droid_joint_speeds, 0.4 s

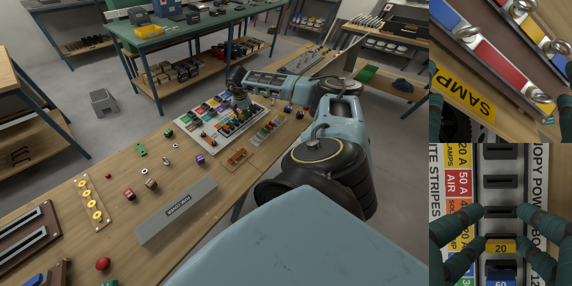R joints 49 79 -60 87 -118 82 11, 436 -576 935, 0 -37 -93, -100 1 0, 28, tips 19 -22 131, 19 22 131, -19 21 132, -19 -21 132. L joints 132 99 -116 126 -86 106 -19, 336 397 1083, 0 0 -100, 68 -73 0, 112, tips 19 66 131, 19 -66 131, -19 -66 131, -19 66 131. Torso joints 753. Base. Head -45 51. Camera 107 -54 1447, 45 -44 -78, -70 -71 0

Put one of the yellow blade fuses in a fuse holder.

[0.05, 0.04, 0.04, 0.06, 0.03, 0.09, -0.02, 0.34, 0.000, -0.054, 0.000, 0.000, 0.052, 0.000, 0.000, 0.063, 0.000, 0.000, -0.061, 0.000, 0.00, 0.00, 0.00, 0.00, 0.00, 0.00, 0.00, 0.00, 0.000, 0.000, 0.000, 0.000, 0.000, 0.000, 0.000, 0.000, 0.000, 0.000, 0.000, 0.000, 0.000, 0.000, 0.000, 0.000, 0.00, 0.00]
